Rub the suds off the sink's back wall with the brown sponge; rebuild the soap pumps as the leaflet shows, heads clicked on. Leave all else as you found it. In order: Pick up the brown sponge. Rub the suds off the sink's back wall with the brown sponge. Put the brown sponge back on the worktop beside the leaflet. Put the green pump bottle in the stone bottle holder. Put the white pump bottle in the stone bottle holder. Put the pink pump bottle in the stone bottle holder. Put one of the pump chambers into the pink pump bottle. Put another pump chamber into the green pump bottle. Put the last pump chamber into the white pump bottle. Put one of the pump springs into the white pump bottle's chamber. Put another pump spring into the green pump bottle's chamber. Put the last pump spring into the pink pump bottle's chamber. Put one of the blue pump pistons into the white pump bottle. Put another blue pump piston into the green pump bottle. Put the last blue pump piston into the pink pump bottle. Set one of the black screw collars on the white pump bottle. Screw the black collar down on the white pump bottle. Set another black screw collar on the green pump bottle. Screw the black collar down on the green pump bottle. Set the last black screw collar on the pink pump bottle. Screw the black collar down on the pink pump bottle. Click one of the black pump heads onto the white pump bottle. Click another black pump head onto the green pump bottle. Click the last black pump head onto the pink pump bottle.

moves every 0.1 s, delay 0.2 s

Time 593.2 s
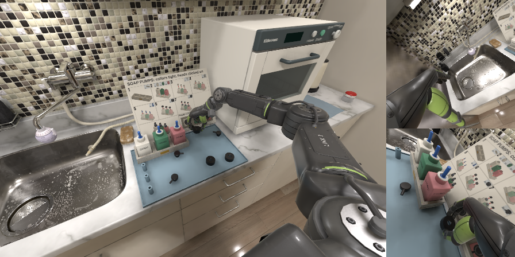C541 R507614393499600500404500528032t515524624i524571625m506571625r491541558l479540553e579562330 L369532255500600500547500412096t515512623i521394624m504394625r487393622l472396602e385527171 E472541

R494449496500483500500t502516496r499501499l500501499
R485454491499481500500
R471468483499480500500
R460485477500480500500r500501499l500501499
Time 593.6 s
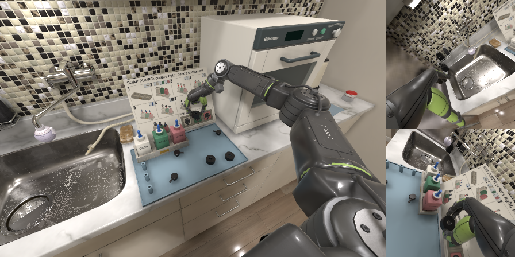C541 R503594391499600500400499505032t515524624i524571625m506571625r490542557l478541552e572552333 L369531255500600500547500412096t515512623i521394624m504394625r487393622l472396602e385526171 E472541

R455494474500480500500
R455498473500481500500e464497506
R455499473500481500500
R455498474500481500500
